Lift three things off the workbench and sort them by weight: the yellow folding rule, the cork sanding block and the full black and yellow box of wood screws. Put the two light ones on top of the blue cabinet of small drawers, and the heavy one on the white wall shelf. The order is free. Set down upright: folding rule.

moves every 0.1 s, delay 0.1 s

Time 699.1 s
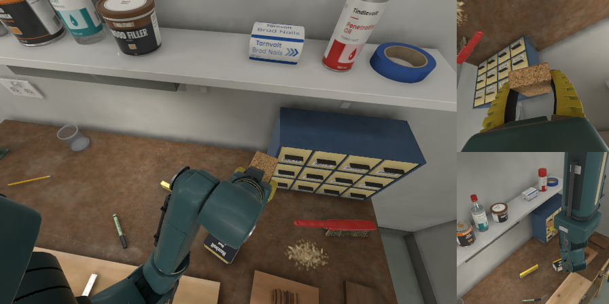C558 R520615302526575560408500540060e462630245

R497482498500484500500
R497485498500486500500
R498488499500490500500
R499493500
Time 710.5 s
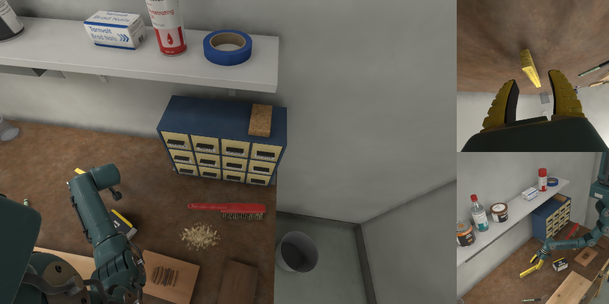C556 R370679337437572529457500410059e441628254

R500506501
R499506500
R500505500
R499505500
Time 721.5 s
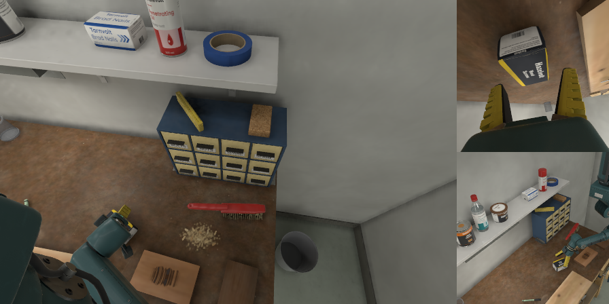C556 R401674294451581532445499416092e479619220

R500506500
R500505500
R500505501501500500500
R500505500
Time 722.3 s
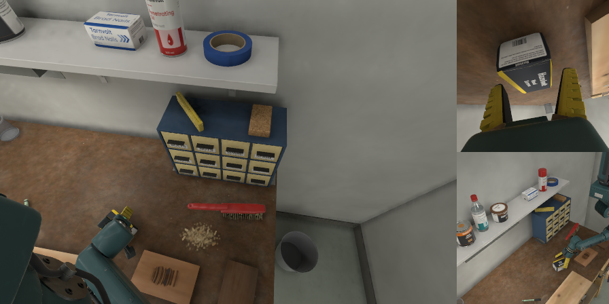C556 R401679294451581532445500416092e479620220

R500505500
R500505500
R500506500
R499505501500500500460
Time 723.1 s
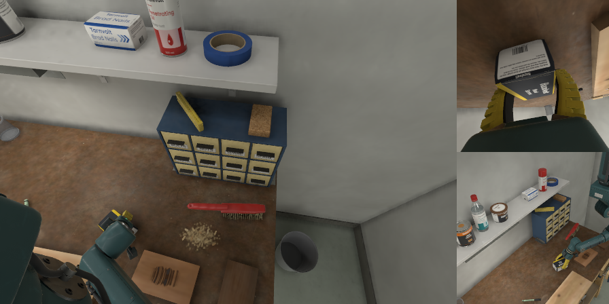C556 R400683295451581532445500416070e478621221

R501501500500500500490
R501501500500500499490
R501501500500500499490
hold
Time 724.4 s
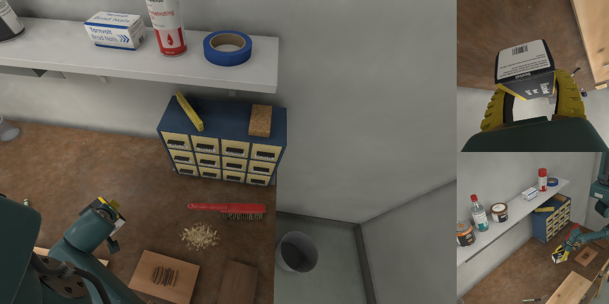C556 R399655297453580538437500422070e478618223

R491444514503511503500
R492445513503511502500
R492444514503511502500
R492444514502511503500e462503524
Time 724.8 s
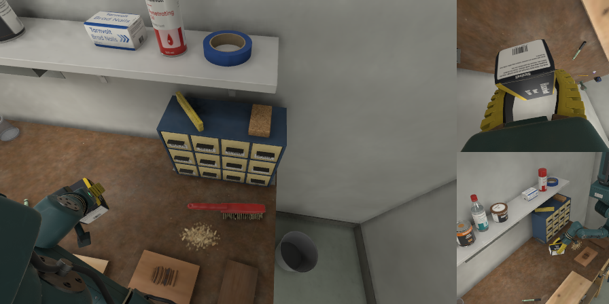C556 R396633303458578547425501433070e470619230

R493445513502511503500
R493445513503511502500
R493445513503511502500
R493445513503510502500
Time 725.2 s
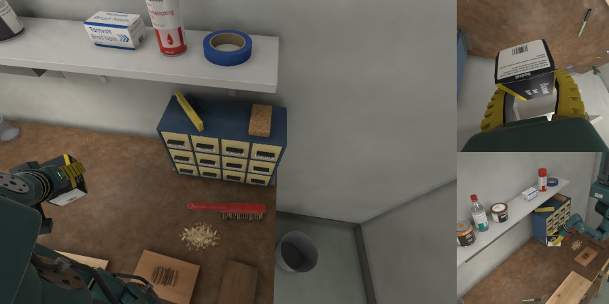C556 R393610309465575556415500447070e453618240

R494445513503510502500
R494446513503511501500
R493447512503511501500
R493447513503511502500
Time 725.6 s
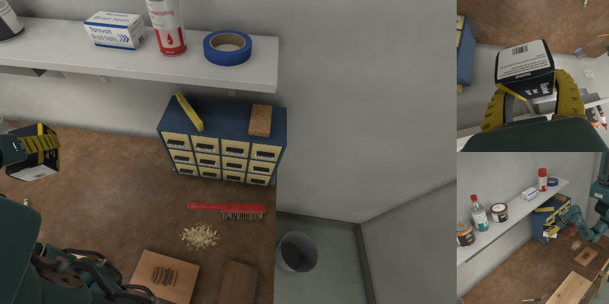C556 R391586314474572564408501461070e432608250

R495449516503512502500
R496451520504513501500
R497454525503512501500
R498457531502511501500
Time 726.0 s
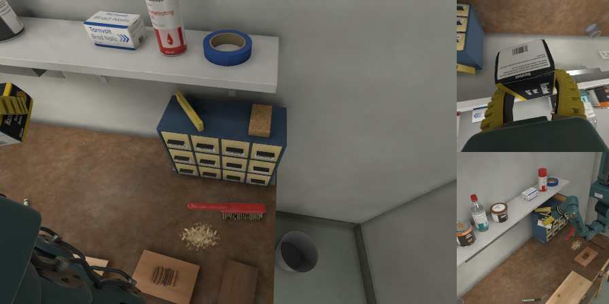C556 R388564321486569570402501480070e418591257

R501465538499506500500
R503474544497501500500
R505484549496500500500
R506492551495500500500
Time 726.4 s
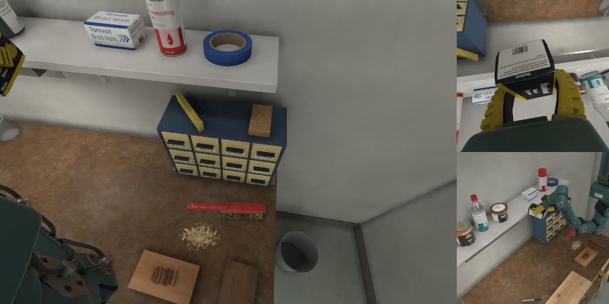C556 R389549338493571570400500490070e411573269

R507498551495499500500
R508502551496499500500
R508504551496499500500
R508506548496500500500
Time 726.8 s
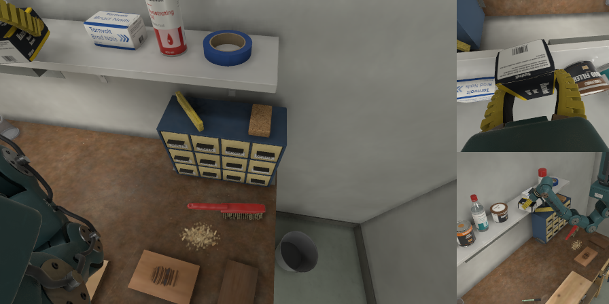C556 R392548360494577563400500490070e413563283

R506510537497500500500
R503512525498499500500
R501508513499499500500
Re503498499
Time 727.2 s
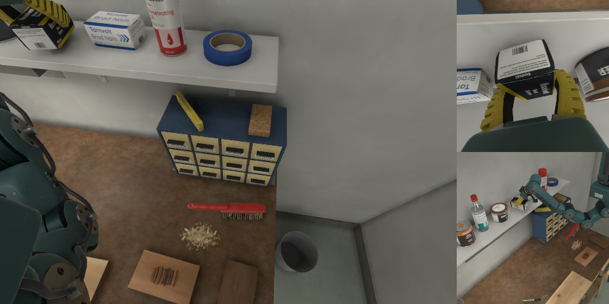C556 R395552377494581558401500490070e416556292

R499500500
hold
hold
hold
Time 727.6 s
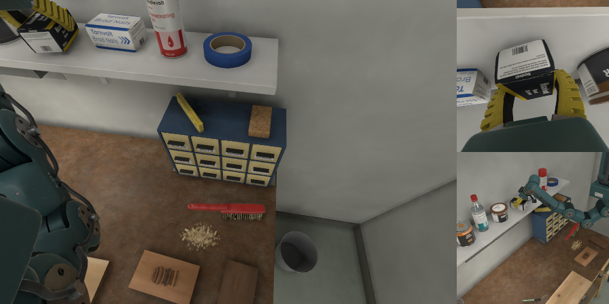C556 R395555378494581558401500490070e416557292

hold
R499498500
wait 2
R500498500
hold
R500499500
R501502500
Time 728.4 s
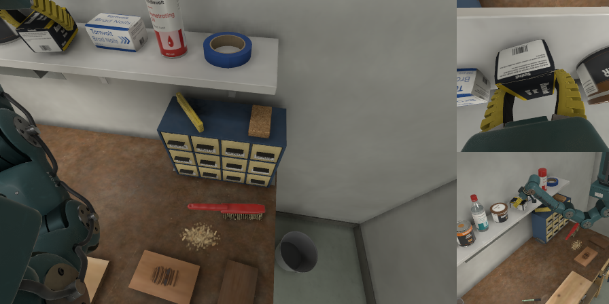C556 R394554378494581558401500490070e416557292

R501504499
R500504499
R500504500
R500504500
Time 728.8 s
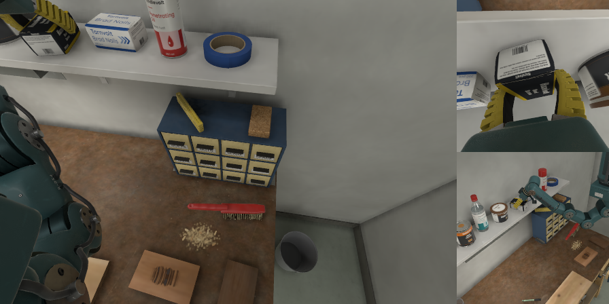C556 R395556378494581558401500490070e416559292

R500505500
R500499500
hold
hold
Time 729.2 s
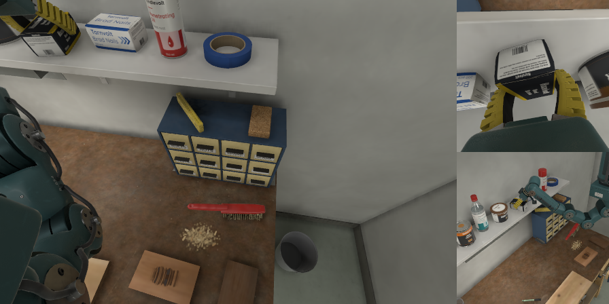C556 R395556378494581559401500490070e416559292

hold
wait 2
R500500500500500500518
hold
hold
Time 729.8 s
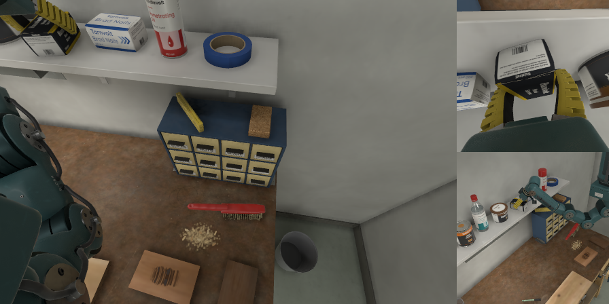C556 R395556378494581559401500490079e416559292

hold
hold
hold
R500497494501500500500
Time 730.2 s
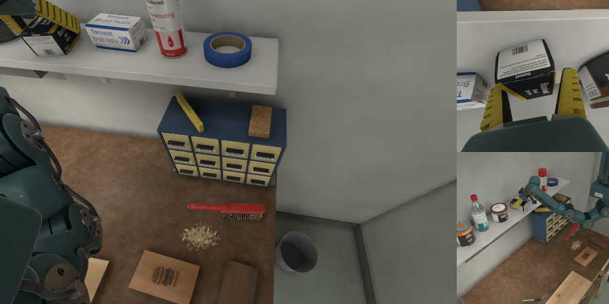C556 R395556378494581559401500490092e416559292

R501492484503500500500
R503489472505500500500
R504488463507500501500
R504490457508500501500
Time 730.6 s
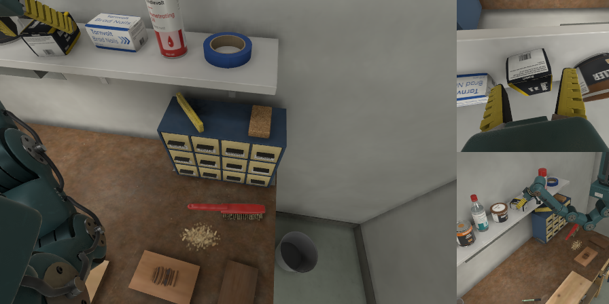C556 R396553369493577564401500489092e416563288

R505495454508501501500
R505499454508501501500
R505500455508500500500
R504500461507500500500
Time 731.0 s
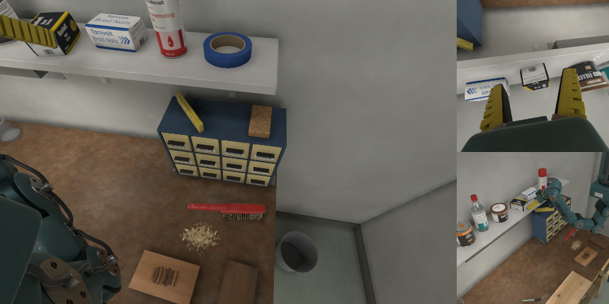C556 R398550349492567574401499490092e417574275

R503500470506500500500
R502500481
Re488509504
R500500499500501500500
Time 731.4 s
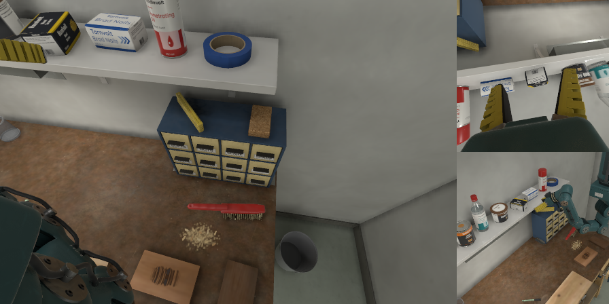C556 R399550337492561578401500489092e419582266

hold
hold
hold
hold
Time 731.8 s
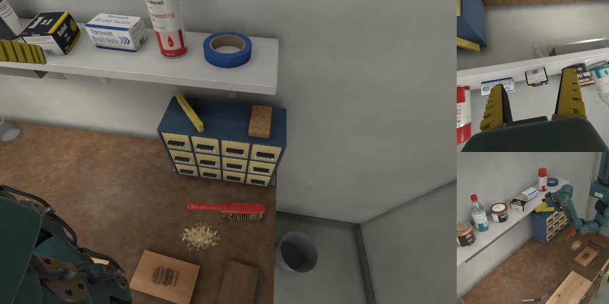C556 R399550337492561579400500490092e417583267

hold
hold
hold
hold
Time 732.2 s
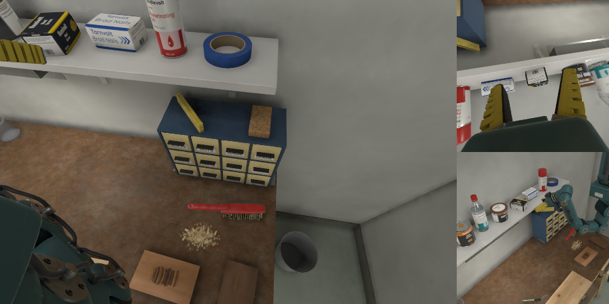C556 R399550338492561579400500490092e417583267

hold
hold
hold
hold
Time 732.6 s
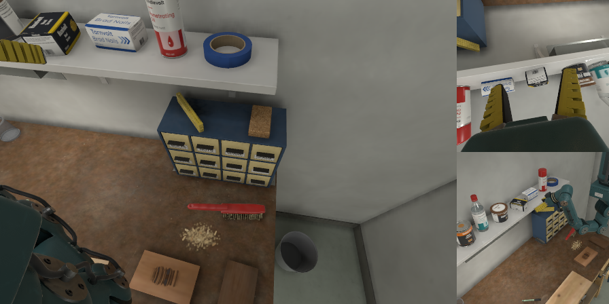C556 R399550338492561579400500490092e417583267

done
